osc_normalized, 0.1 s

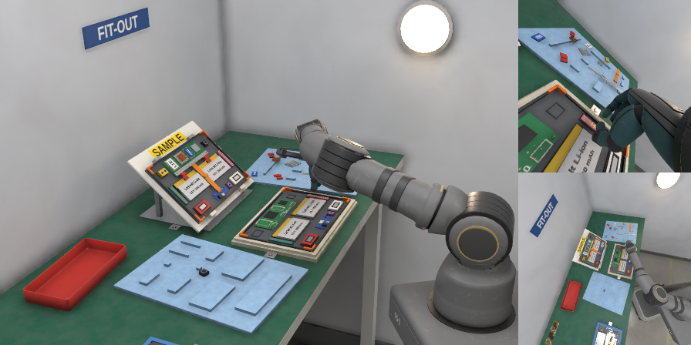R 203 -564 41, 6 -5 -100, -58 -82 0, 4, tips 15 28 91, 15 51 92, 5 37 62. Base. Camera 559 901 764, -13 -90 -41, -99 15 -3

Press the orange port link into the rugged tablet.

[0.000, 0.000, 0.000, 0.000, 0.000, 0.000, 0.90, 0.000, 0.000, 0.000, 0.000, 0.000, 0.000, 0.000, 0.000, 0.000, -0.001, -0.002, 0.000]
